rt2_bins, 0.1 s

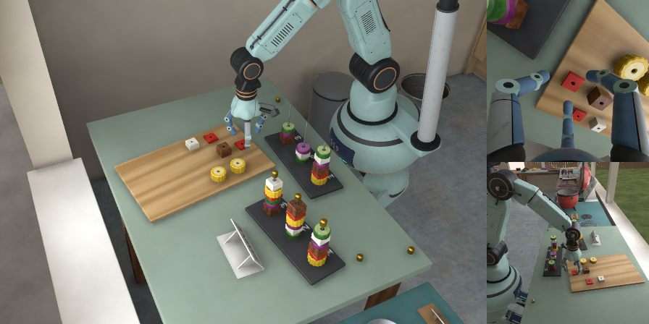R 396 -13 54, -2 0 -100, 99 16 -2, 65, tips 0 -41 146, 35 20 146, -35 20 147. Base. Camera 927 1045 1054, -32 -65 -69, -90 43 2

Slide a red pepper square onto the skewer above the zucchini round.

0 129 127 128 128 128 128 138 128 128 128 128 128 128 128 128 128 128 128 128
